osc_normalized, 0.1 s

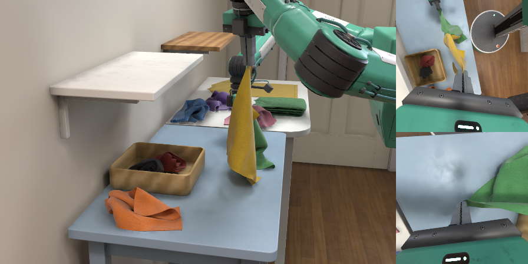R 546 -98 852, -1 14 -99, -9 99 14, 2. L 491 232 1139, -7 -19 -98, -92 39 -1, 2. Base. Camera 376 1408 1328, 19 -93 -31, -98 -21 1

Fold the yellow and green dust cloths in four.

[-0.014, -0.030, 0.007, 0.019, 0.004, -0.029, 0.90, -0.002, 0.060, -0.011, 0.008, -0.004, -0.044, 0.90, 0.000, 0.000, 0.000]
